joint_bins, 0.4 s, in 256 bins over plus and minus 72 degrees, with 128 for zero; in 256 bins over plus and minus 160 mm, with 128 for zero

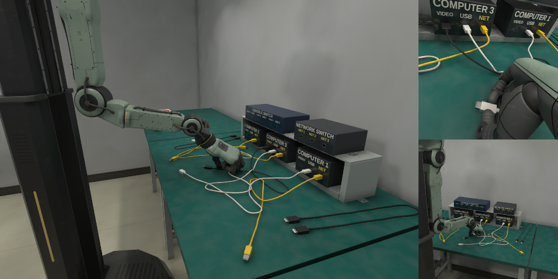R joints 1 -8 89 5 -41 26, 533 47 796, 11 34 -93, 93 -38 -3, 4, tips 23 39 127, 24 72 128, 8 52 81, -13 49 72. Torso joints 794. Base. Camera 392 -838 1211, 6 95 -30, 100 -7 -2

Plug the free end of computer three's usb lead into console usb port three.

139 133 123 160 118 76 9 128 127 129 128 128 129 128 128 130 128 128 130 128 128 128 128
